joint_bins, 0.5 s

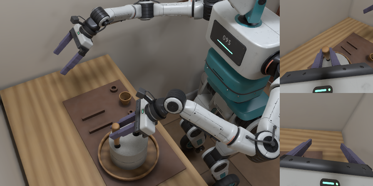R joints 80 34 -59 69 -132 68 31, 762 -286 1079, 74 -2 -67, -3 -100 0, 128. L joints 76 37 -62 91 -120 65 23, 677 130 1061, 67 -33 -67, -44 -90 0, 26. Torso joints 369. Base. Camera 836 663 1869, -29 -61 -74, -91 41 2

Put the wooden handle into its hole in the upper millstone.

128 128 128 128 128 128 128 255 119 130 126 131 122 120 130 32 128 128 128 128
